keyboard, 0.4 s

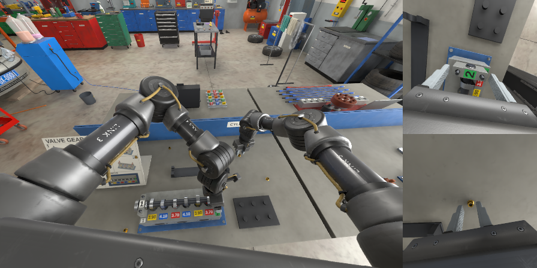R 241 708 467, 0 100 0, 96 0 27, 30. L 65 604 175, 15 99 1, 8 -1 -100, 92. Base. Camera 736, 0 75 66, 100 0 0

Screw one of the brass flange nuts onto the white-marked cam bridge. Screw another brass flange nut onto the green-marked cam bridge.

L> a18 r48 w22 k2 q16 j1 x44
